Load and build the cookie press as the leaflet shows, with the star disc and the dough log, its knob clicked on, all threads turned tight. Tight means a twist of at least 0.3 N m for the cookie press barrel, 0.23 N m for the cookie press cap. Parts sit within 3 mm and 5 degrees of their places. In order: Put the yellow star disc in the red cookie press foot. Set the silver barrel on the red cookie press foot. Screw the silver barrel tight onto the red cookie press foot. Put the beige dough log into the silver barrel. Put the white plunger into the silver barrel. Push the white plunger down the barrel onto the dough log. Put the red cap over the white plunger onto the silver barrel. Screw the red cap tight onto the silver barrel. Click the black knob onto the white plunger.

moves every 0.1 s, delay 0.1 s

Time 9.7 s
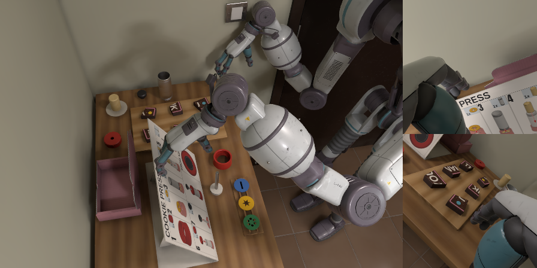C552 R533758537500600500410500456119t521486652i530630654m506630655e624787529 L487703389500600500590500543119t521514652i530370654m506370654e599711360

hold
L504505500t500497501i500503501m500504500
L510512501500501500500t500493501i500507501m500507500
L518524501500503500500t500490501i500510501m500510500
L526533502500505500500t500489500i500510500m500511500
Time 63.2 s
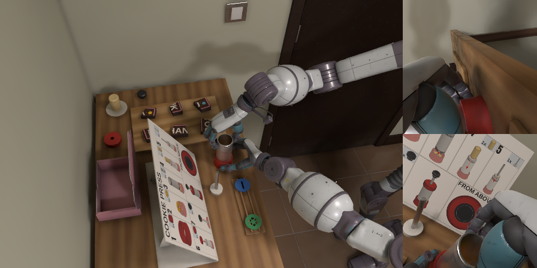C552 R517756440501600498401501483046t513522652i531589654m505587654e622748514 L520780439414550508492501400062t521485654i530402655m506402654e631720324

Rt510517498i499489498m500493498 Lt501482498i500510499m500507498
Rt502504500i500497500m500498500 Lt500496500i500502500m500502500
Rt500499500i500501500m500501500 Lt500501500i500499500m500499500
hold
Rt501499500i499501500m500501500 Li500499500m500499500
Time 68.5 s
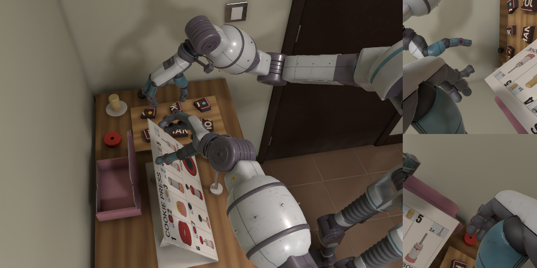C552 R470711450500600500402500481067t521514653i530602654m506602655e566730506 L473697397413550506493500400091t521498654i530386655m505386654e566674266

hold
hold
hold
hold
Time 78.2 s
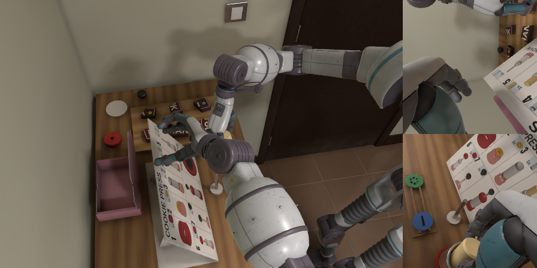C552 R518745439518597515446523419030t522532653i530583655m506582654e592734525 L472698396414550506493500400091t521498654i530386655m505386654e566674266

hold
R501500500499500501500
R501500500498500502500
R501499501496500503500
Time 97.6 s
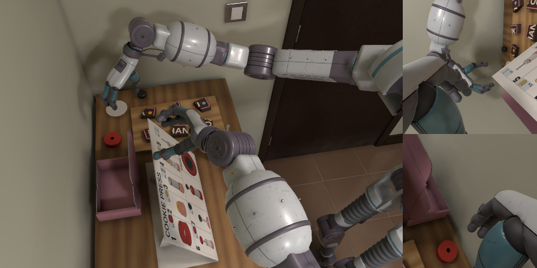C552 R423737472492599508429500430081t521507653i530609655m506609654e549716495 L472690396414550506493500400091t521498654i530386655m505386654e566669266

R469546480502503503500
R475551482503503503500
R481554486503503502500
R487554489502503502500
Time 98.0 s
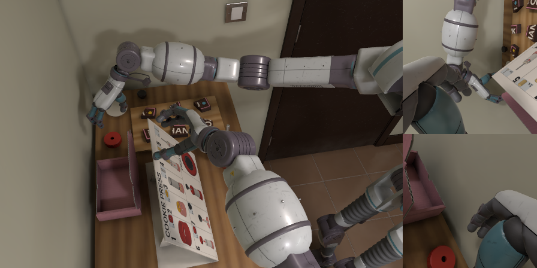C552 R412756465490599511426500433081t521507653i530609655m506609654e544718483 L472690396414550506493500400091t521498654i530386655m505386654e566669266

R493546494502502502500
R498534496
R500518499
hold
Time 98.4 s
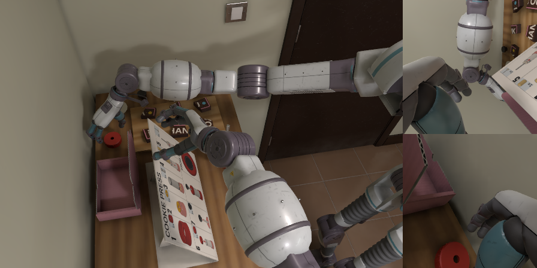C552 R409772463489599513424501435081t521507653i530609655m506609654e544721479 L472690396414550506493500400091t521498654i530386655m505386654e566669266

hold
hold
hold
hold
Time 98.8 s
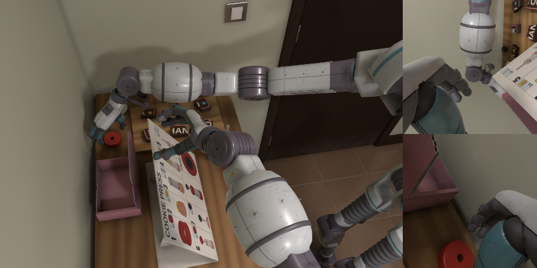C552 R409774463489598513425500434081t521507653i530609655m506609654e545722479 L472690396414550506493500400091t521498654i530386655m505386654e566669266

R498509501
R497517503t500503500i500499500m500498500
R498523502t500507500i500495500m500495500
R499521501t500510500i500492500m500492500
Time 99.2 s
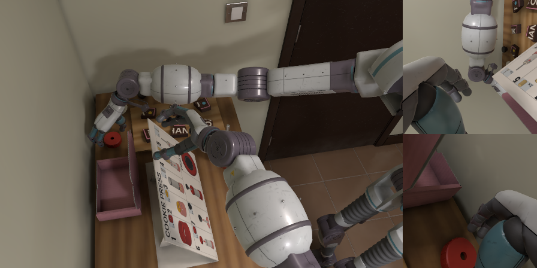C552 R409778463489599513425500434079t521508653i530608655m506608654e544722477 L472690396414550506493500400091t521498654i530386655m505386654e566669266

R500514500t500511500i500490500m500490500
R500506500t500511500i500489500m500489500
R500500500t500497500i499500500m500489500
Rt500502500i500498500m500500499
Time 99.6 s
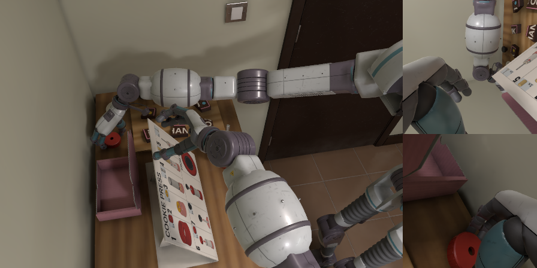C552 R408783464489598513425500434062t521515653i530600655m506597655e544723476 L472690396413550506493500400091t521498654i530386655m505386654e566669266

Rt501513499i500493499m500499499
Rt501524497i500487498m500497498
Rt502525497i499485498m500494499
Rt502525496i499483498m500492499
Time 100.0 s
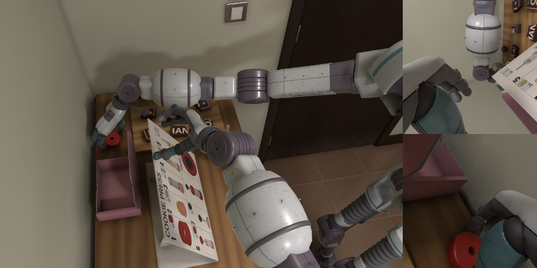C552 R409783464489598513425500434060t521517653i530600654m505597654e544723476 L472690396414550506493500400091t521498654i530386655m505386654e566669266

hold
Rm501492499
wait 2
R500490500
R500479502
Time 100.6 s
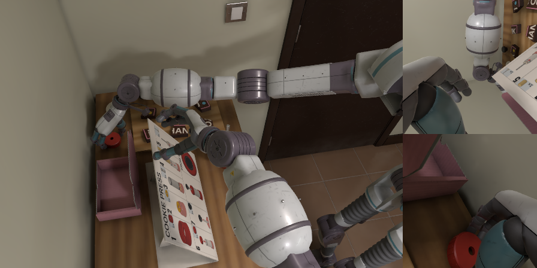C552 R409783464489598513425500434060t521518653i530600655m506597654e544723476 L472690396414550506493500400091t521498654i530386655m505386654e566669266

R502468513
R506466526
R509470539
R511478546
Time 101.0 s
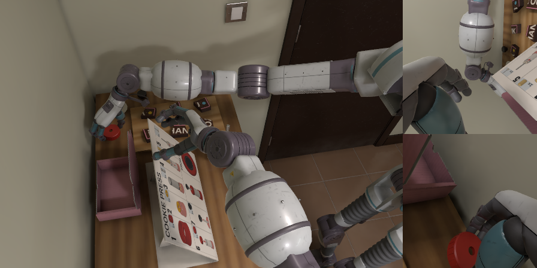C552 R409772468489598514424500434060t521518653i530600655m506597655e545721481 L472690396414550506493500400091t521498654i530386655m505386654e566669266

R511485550
R510488549
R508491540
R506494528
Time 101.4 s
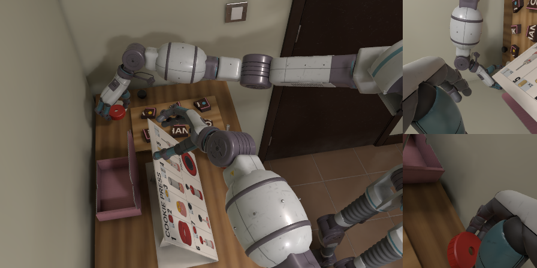C552 R414765488488598513425500434060t521518653i530600655m506597655e548718491 L472690396414550506493500400091t521498654i530386655m505386654e566669266

R503497514
hold
R500500500
hold
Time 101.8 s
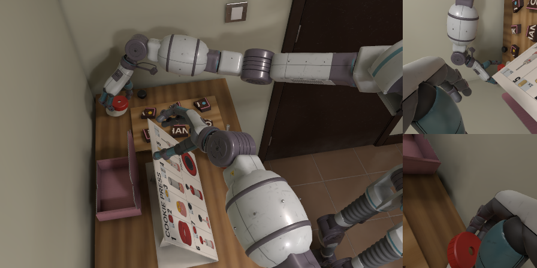C552 R415763495489599513425500434060t521518653i530600655m506597655e549716494 L472690396414550506493500400091t521498654i530386655m505386654e566669266

B499500500
B490500500
B475500500
B459500500
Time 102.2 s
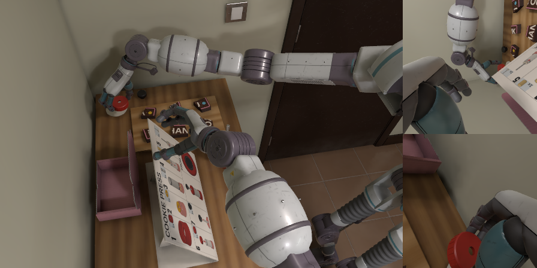C552 R416763496489599513424500434060t521518653i530600655m506597655e550716494 L472690396414550506493500400091t521498654i530386655m505386654e567669266

R506493501 B450500500
B451501500
B461501500
B478500500
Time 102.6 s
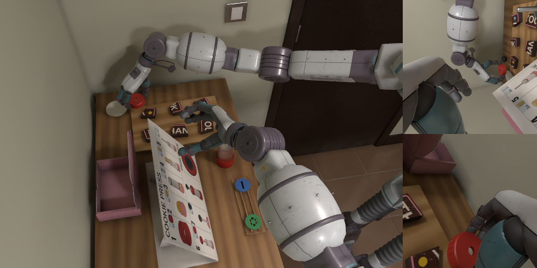C552 R435762499488598513424500434060t521518653i530600655m506597655e568716497 L492689400413549506493500400091t521498654i530386655m505386654e585669270

hold
hold
hold
hold
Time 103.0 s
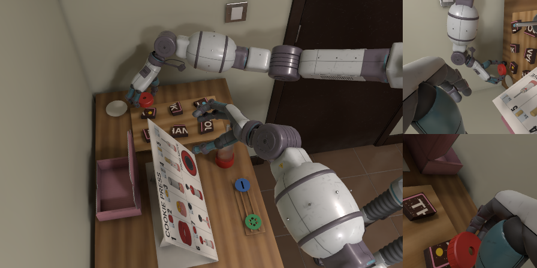C552 R439764500489599513425500434060t521518653i530600655m506597655e573716498 L495691401414550506493500400091t521498654i530386655m505386654e590670271

hold
hold
hold
hold
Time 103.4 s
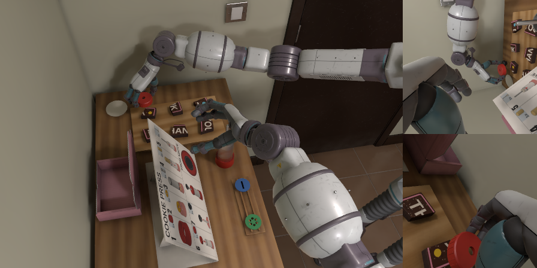C552 R440762500488598513424500434060t521518653i530600655m506597655e573716498 L497689401413550506493500400091t521498654i530386655m505386654e590669271

hold
hold
R509494495 L507508504500501500500
R518490488 L513519508500502500500
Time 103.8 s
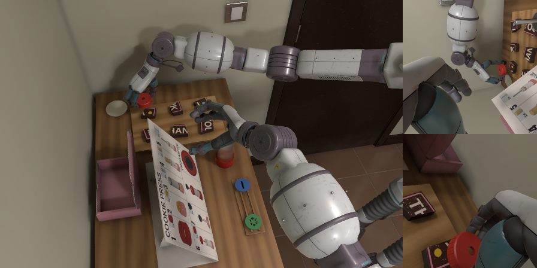C552 R439763500489599513425500434060t521518653i530600655m506597655e573716498 L496690401414550506493500400091t521498654i530386655m505386654e590669271

R529486480 L520533513500504500500
R536480475 L524539516500506500500
R540476471 L528545517500508500500
R542475470 L529545517500509500500
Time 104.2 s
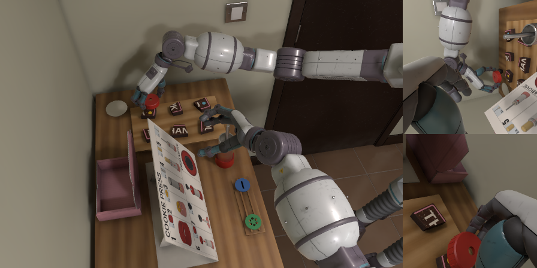C552 R449757493488598514424500435060t521518653i530600655m506597655e583724506 L503702406414550511487500401091t521498654i530386655m505386654e591678271

R542475470499497499500 L530545517500510500500
R542475470499495499500 L529545518500510500500
R541476471499493499500 L528547518500509500500
R541477471499492499500 L528547519500507500500
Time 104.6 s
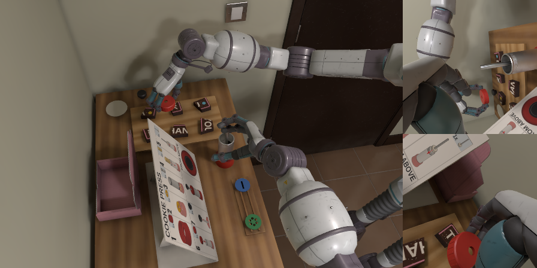C552 R466747481487598513427500432060t521518653i530600655m506597655e593729515 L515720413416550522474500403091t521498654i530386655m505386654e592689271

R541476471499491499500 L528546519500505500500
R542475470500491498500 L528546519
R542476470500491498500 L527546519
R541476470499491499500 L527547520
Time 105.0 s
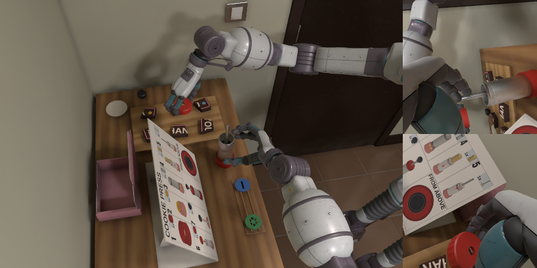C552 R483737469486598512435500424060t521518653i530600655m506597655e600730521 L526739422418550528467500405091t521498654i530386655m505386654e595705274

R542477470499493499500 L525547520
R542477471499495499500 L523548521
R542478470 L516548522
R542481469 L508547521
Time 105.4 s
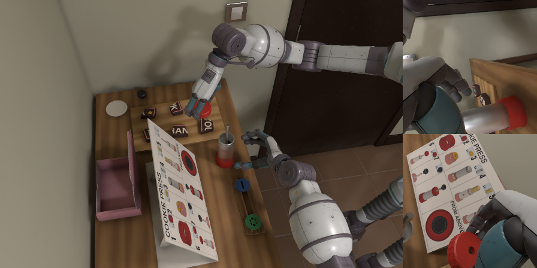C552 R500728457485598511443500418060t521518653i530600655m506597655e603729524 L536758430418550528467500405091t521498654i530386655m505386654e600725281

R542486469 L495535517
R540492471 L486522511
R528504480 L487509505
R514514490
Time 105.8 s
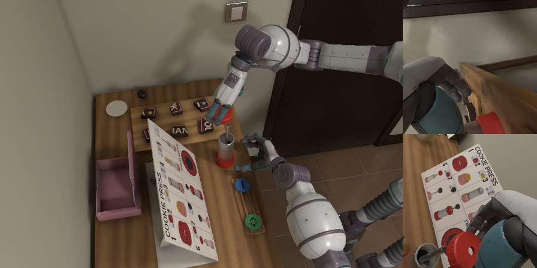C552 R517722444485598510443500418060t521518653i530600655m506597655e606729526 L536773437418549528468500405091t521498654i530386655m505386654e602736289

R504514497
hold
R500500500500499499500
hold
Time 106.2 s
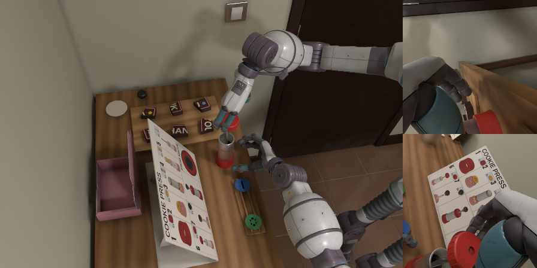C552 R520726442485598510443500418060t521518653i530600655m506597655e608731526 L534774438418550528467500405091t521498654i530386655m505386654e602735290

hold
R499506500500500501500t502525496i499482498m501491498 L494503500
R499511500500500502500 L486507501
R500516500t502526496i499481498 L479511503
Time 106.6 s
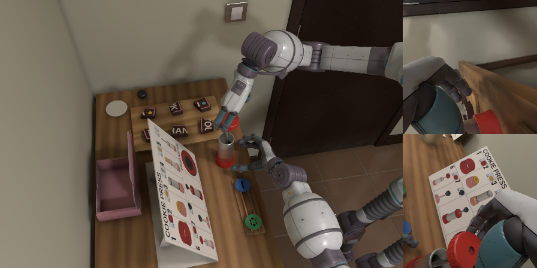C552 R520726442486598510444500417060t521518653i530600655m506597655e608731526 L534774437418550528468500405091t521498654i530386655m505386654e602735290

R500516500 L476512505i500502500m500502500
R500516501 L478512506t500496500i500505500m500505500
R499513500 L483510505t500493500i500509500m500509500
R500508500 L491505503t500490500i500510500m500510500
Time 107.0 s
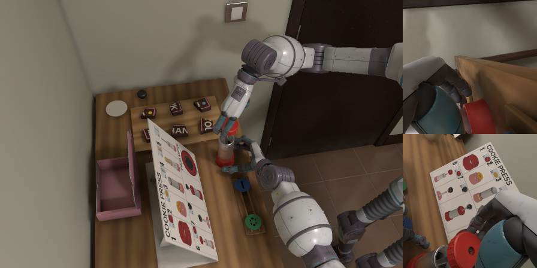C552 R520733442484598510444500417060t521518653i530599655m506597654e612734527 L525779439418550528467500405089t521497654i530388655m505388654e598733294

Lt500490500i500511500m500511500
Lt500490500i500511500m500511500
Lt500498500i499500500m500505500
L500500500t500498500i500502500m501500500
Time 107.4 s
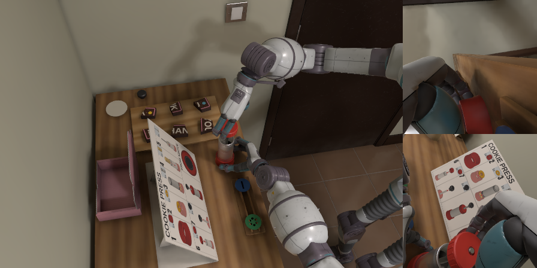C552 R520735442484598510444499417060t521518653i530599655m506597654e613735527 L522780440418550528467500405067t522487654i530399655m505401654e597733296

Lt501487499i500508499m500502499
Lt501477497i500515498m500506498
Lt501474497i500516498m500508499
Lt501472496i500518498m500510499
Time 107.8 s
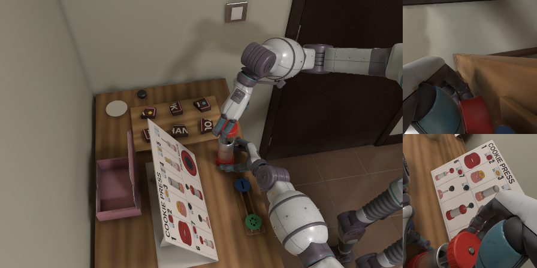C552 R520735442484598510444499417060t521518653i530599655m506597654e613735527 L522780440418550528467500405064t522486653i530400654m506402654e597733296

Li500519498
Li500518498
hold
R500501500
R499506498
R498513496e501508495
R499518497500500499500e504510495
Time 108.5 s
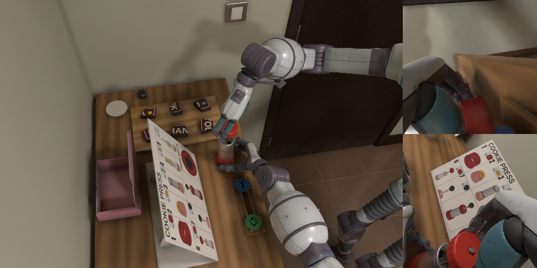C552 R520736441484598510444499417060t521517653i530599655m506597654e613735527 L522780440418550528467500405063t522486653i530402655m505403655e597733296

R500520498
R500518499
R500517500t503527495
R500510500
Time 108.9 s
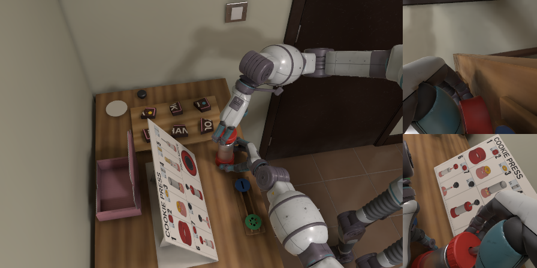C552 R520743440485598510444500417060t521517653i530599655m506597654e615739525 L522780440418550528467500405063t521486653i529402655m505403655e597733296

Rm500491498
Ri499481497
hold
R500500500
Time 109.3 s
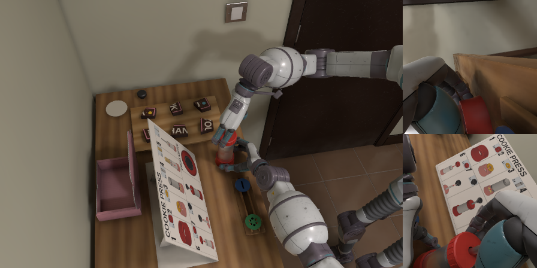C552 R520746440485598510444500417060t522518653i530599655m505597654e616739525 L522780440418550528467500405063t522486653i529402655m505403655e597733296

R500502500
R500504500
R500507500
R500509500
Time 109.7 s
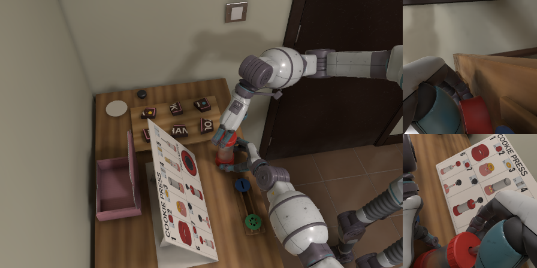C552 R520747440485598510444500417060t522517653i530599655m505597654e617740525 L522780440418550528467500405063t522486653i529402655m505403655e597733296

R500507500
hold
hold
R500500500500501500500t501520497i500486498m501494498
Rt500507500i500495500m500498500
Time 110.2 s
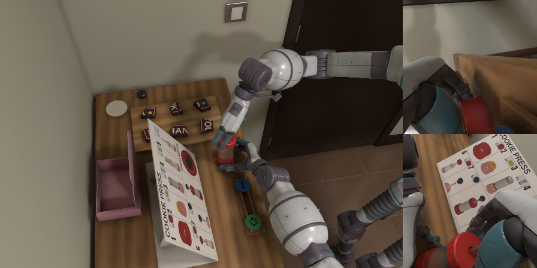C552 R520749440485598510444500417060t522517653i530599655m505596654e618740525 L522780440418550528467500405063t522486653i529402655m505403655e597733296

Rt500499500i500501500m500501500
hold
R499500501497499496500i500501500m500501500
R497500501494499492500t500499500m500501500
R496500501493500490500t500497500i500503500m500503500
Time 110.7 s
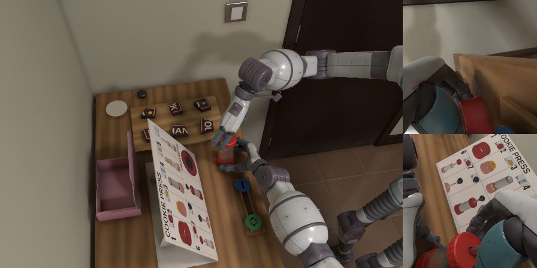C552 R520749440489599507444500417064t522515653i530601655m505598655e617740525 L522780440418550528467500405063t522486653i529402655m505403655e597733296

R497500501494498490500t500494500i500506500m500507500
R498500501496488493500t500492500i500507500m500508500
R500500500499475497500t500495500i500504500e484495493
R500501501500461499500t500499500i500501500
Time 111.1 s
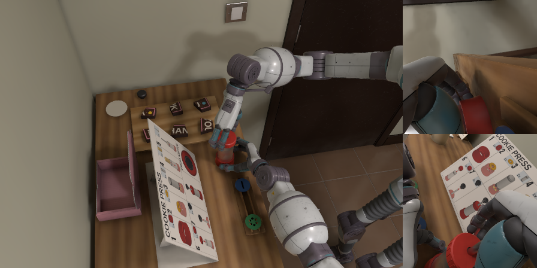C552 R519749440499600500449500414075t522510653i530607655m505604655e614740523 L522780440418550528468500405063t522486653i529402655m505403655e597733296

R500500501500451500500
R499500501501446500500e459487478
R499500500501446500500t500502500m501498500
R499500500501453499500t500505500i500497500m501495500e462475485
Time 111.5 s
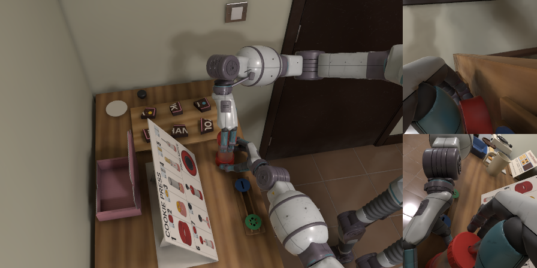C552 R519749441499600500510500401078t522508653i530608655m505607655e602736518 L522780440418550528468500405063t522486653i529402655m505403655e597733296

R500499500501464499500e470465499
R500499502501480499500t499505500i500497500m500495500
Rt499504500i500497500m500495500e494489502
Rt500504500i500497500m500495500
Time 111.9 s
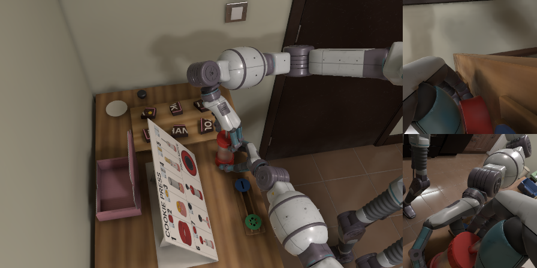C552 R519749441500600500558500419070t522513653i530605655m506602655e590726514 L522780440418550528468500405063t522486653i529402655m505403655e597733296

R500499500t500504500i500496500m500501500
Rt500504500i500496500 L500501500
Rt500498500i500496500m500501500
R500500500500506500500t500504499i500498499m500497499e504495508
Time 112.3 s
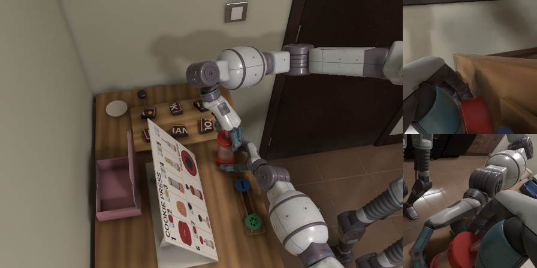C552 R519749441500600500559500419064t521516653i530602655m506601655e590725515 L522780440418550528467500405063t522486653i529402655m505403655e597733296

R500500500500517500500t501514499i500492499m500493499e512489520
R500500500500530500500t502525496i499486498m500491498
R501500500499542500500t502525496i499484498m500491498
R501500499499550501500t502526496i499482498m500489499e539496536
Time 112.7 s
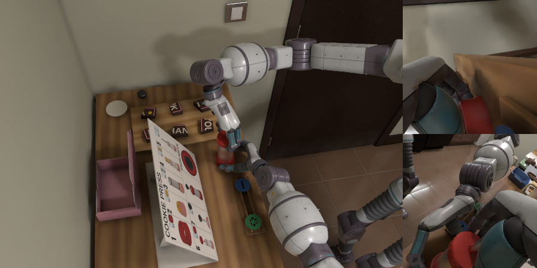C552 R519749441500600501540501408061t521518653i530600655m506599654e594722521 L522780440418550528467500405063t521486653i529402655m505403655e597733296

R501500499499553501500m500490499
R500500498499551501500t502527495
R499500498498548501500
R499500498499546501500
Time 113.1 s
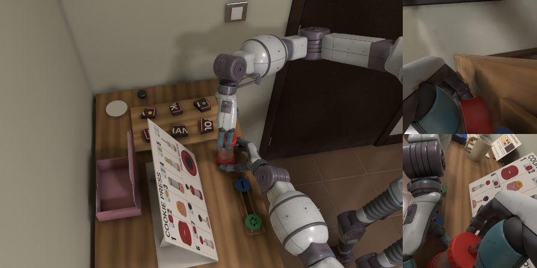C552 R520749441501600502470502405060t521518653i530599655m505597654e608720534 L523780440418550529467500406063t521486653i529402655m505403655e597733296

R499500499499546501500
R499500499499546501500
R498500499499547501500
R497500499500549501500
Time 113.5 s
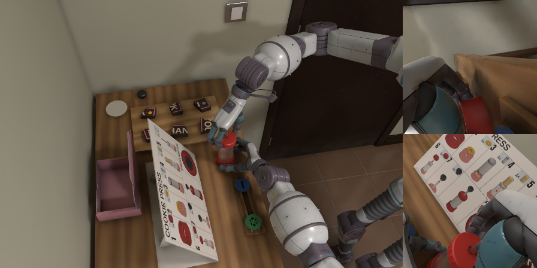C552 R519749441502600500419502442060t521518653i530599655m505597654e615719538 L522780440418550529467500406063t521486653i529402655m505403655e597733296

R497500499500551501500
R497499499500551501500
R498499500501545501500
R498499500502536501500t503524496i499487498m501493498
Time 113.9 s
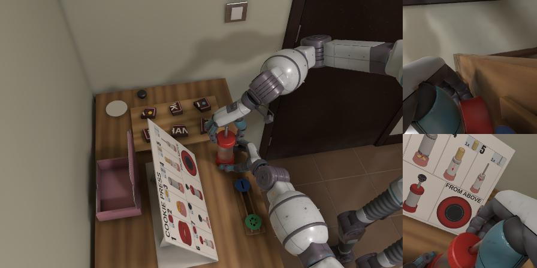C552 R519750441502600499400502508060t520517653i530599655m505597655e610730528 L522780440418550529467500405063t521486653i529402655m505403655e597733296

R498499500502522501500t501510499i500495499m500497499
R498499500501510501500t501500500i501500500m499500500 Lt502472496m501510498
Rt501500500i500501500m500501500
R500499501501499501500t501500500i500501500 L501501500499500500500
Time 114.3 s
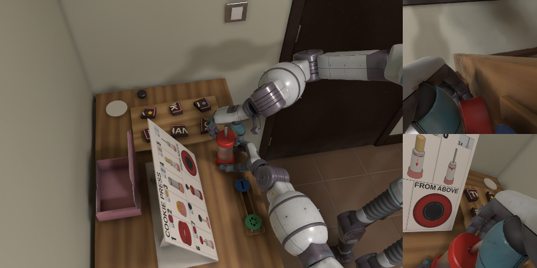C552 R519750440501600499409501541062t519516653i530599654m505597654e604737519 L522780440418550529467500406063t521486653i529402655m505403655e597733296

R500500500501490501500t501501500i499502500m501502500
R500500499501479500500t501500500i500503500m500503500
R500500500500466500500t501496500i500506500m500507500
R501500501500456500500t500493500i500507500m500508500
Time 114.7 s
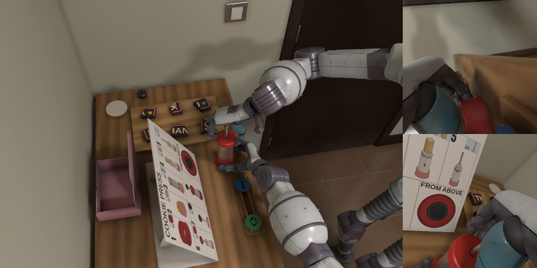C552 R519749440500600500404500528066t521513653i530601655m505599655e606734522 L522780440418550529467500406063t521486653i529402655m506403655e597732296

R501500501499450500500t500494500i500505500
R501500500499449500500t500497500i500502500
R501500500498451500500t500501500e510465525
R501500500498454500500e502468518
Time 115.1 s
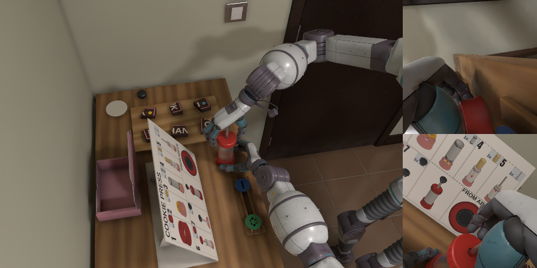C552 R519750440500600502410501456080t521507653i530607655m505607654e614719538 L522780440418550528467500405063t522486654i529402655m506403655e597733296

R500499500498456500500e493466513
R500501501499457499500
R499499502499457499500e482493492
R500501501499454499500
